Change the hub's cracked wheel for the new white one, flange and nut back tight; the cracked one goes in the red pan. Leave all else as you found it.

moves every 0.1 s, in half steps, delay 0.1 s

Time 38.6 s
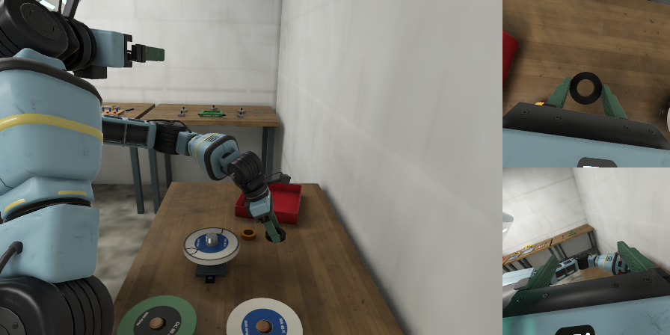C522 R445505400519507598598508481110e455561302 L522630438543590497494500400056e436574486

L498552499
L500536500
L500524500
L498516499
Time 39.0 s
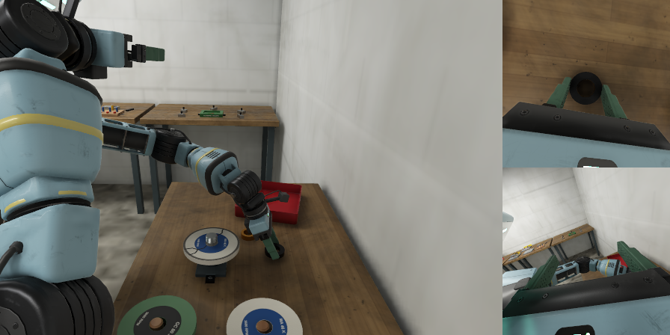C522 R445505400519507598598508481110e455561302 L522641438544590497494500400056e436578484

hold
hold
L500500500
hold
L500500500500500500520
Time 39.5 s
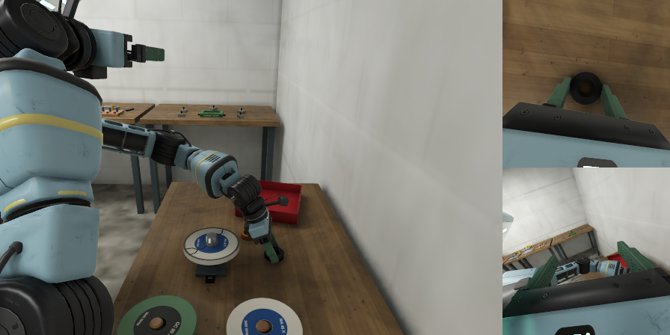C522 R445505400518507598598508481110e455561302 L521642438544590497494500400056e436579484

hold
hold
hold
L500498500
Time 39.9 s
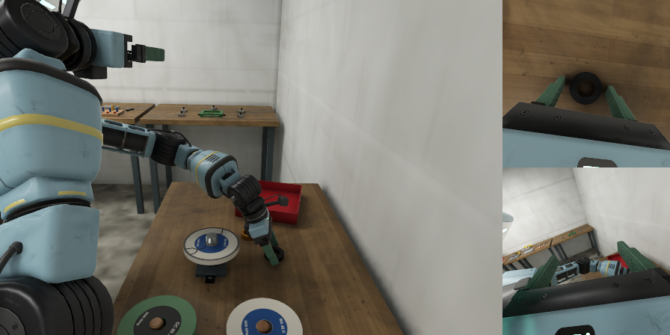C522 R445505400518507598598508481110e455561302 L521642438544590497494500400076e436579484

L500486500
L500468500
L499450502
L493444506495498502490
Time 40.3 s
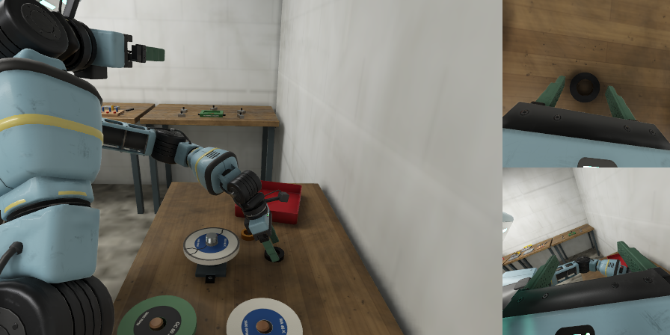C522 R445505400518507598598508481110e455561302 L521636438544590497494500400076e436576485

L476454516477498508500
L454470526460496513486
L436478531445494516500
L425476528437494514489
